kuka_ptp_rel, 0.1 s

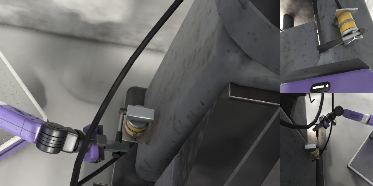R joints -48 -45 113 84 74 -53 -39, 458 -664 714, 71 -46 -54, 54 84 -1, 0. Torso joints 251. Camera 162 -897 1990, 32 26 -91, 79 -60 11

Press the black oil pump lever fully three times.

PTP_REL {A1 -0.67, A2 1.00, A3 -0.10, A4 -2.61, A5 0.90, A6 1.44, A7 -2.97}
